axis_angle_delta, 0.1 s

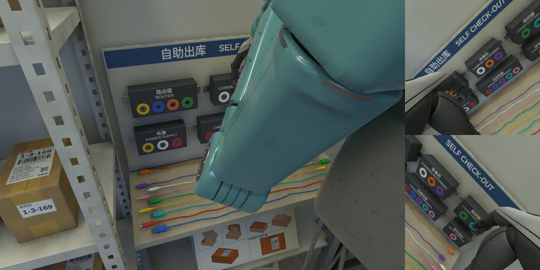R 423 -212 397, 0 0 -100, 100 0 0, 96, tips 15 -12 123, 21 106 124, 4 106 125. L 398 98 396, 0 0 -100, -100 0 0, 96, tips 15 12 123, 21 -106 124, 4 -106 125. Base. Camera -62 400 625, 78 -30 -54, -38 -93 -2

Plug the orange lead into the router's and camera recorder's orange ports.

right position: 0.0 0.0 -2.6; rotation: -0.93 0.25 0.28 0.1
left position: 0.0 0.0 -2.6; rotation: 0.37 -0.93 0.03 0.1
base: 0.0 0.0 0.0
